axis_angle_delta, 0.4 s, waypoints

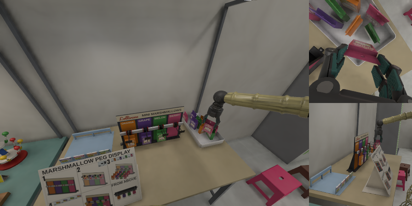R 716 -429 197, 1 1 -100, -71 -70 -1, 69. Base. Camera 139 -1 761, 84 0 -55, 0 -100 0

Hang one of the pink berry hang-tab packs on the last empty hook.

position: -2.3 2.6 3.7; rotation: 0.02 0.05 1.00 6.8; gripper: 6.7
base: 0.0 0.0 0.0
